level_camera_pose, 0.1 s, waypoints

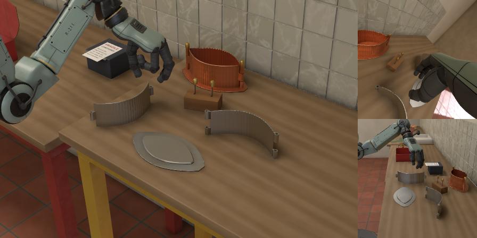R -102 774 1355, 1 100 0, 95 -1 -30, 47, tips 20 22 149, 31 88 150, 8 89 150, -13 48 80. Camera 928, -2 56 83, 100 3 0
R474693589501600500595499470047t500500500i500500500m500500500r500500500

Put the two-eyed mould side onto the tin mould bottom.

R469699592500600500591500458044t500502500i500498500m500498500r500500499
